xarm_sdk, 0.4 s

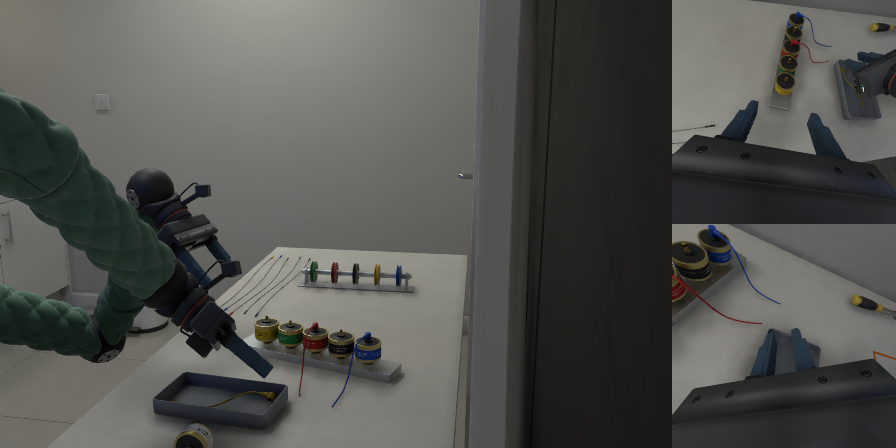R 694 257 59, 79 -5 -61, 30 -83 46, 22. L 538 480 130, 69 -20 -69, -27 -96 0, 70. Camera 999 -639 491, -20 95 -22, 98 21 -1
right.set_servo_cartesian([693.9, 257.3, 59.3, 142.7, -40.3, 46.2])
right.set_gripper_position(172)
left.set_servo_cartesian([537.9, 480.0, 130.3, 179.9, -46.1, -15.8])
left.set_gripper_position(539)

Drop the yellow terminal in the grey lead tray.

right.set_servo_cartesian([676.1, 258.1, 125.2, 142.7, -40.4, 46.2])
left.set_servo_cartesian([537.2, 479.7, 130.8, 180.0, -46.0, -15.9])
